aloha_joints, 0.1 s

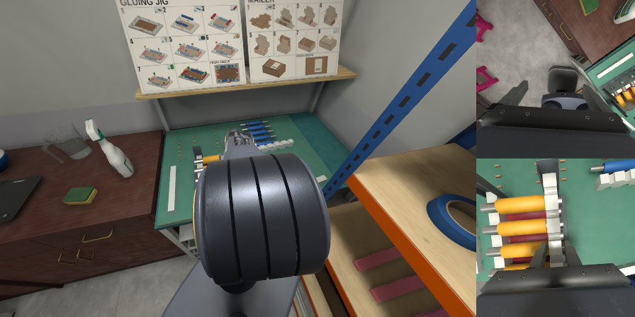R joints 80 -34 30 137 11 37 -14, 233 -390 125, 24 -24 -94, -71 -70 0, 35. L joints -27 25 0 48 -19 114 20, 458 146 391, 0 0 -100, 0 -100 0, 110. Torso joints 477. Base. Head -58 49. Camera 13 -66 638, 35 -56 -75, -85 -53 0
[-0.473, 0.445, -0.006, 0.846, -0.339, 1.992, 0.350, 1.00, 1.402, -0.596, 0.515, 2.397, 0.184, 0.652, -0.238, 0.32, 0.477, 0.000, 0.000, 0.000, -1.011, 0.854]

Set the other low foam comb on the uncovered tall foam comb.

[-0.473, 0.445, -0.007, 0.847, -0.339, 1.992, 0.350, 1.00, 1.397, -0.605, 0.509, 2.390, 0.184, 0.670, -0.238, 0.32, 0.477, 0.000, 0.000, 0.000, -1.008, 0.852]
